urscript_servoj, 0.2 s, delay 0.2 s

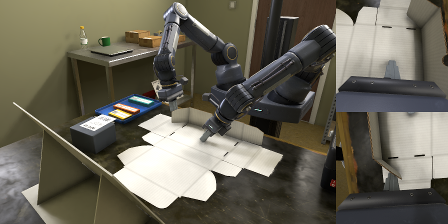R joints 19 44 27 89 -30 55 -71, 520 -173 38, -1 24 -97, 100 3 0, 0. L joints 5 60 21 73 -8 47 -79, 583 12 18, 1 -54 -84, -100 -1 -1, 0. Torso joints 539. Base. Camera 1314 444 515, -70 -58 -42, -63 77 -1
servoj([0.3239, 0.7696, 0.4633, 1.5560, -0.5281, 0.9541, -1.2446]) # right
rq_move(255) # right
servoj([0.0835, 1.0466, 0.3703, 1.2736, -0.1445, 0.8201, -1.3728]) # left
rq_move(255) # left
set_torso([0.539])
set_base([0.000, 0.000, 0.0000])

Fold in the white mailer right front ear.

servoj([0.1942, 0.8554, 0.4455, 1.4545, -0.5401, 0.9739, -1.1534]) # right
servoj([0.0817, 1.0585, 0.3658, 1.2749, -0.1471, 0.8206, -1.3718]) # left
set_base([0.000, 0.000, 0.0002])
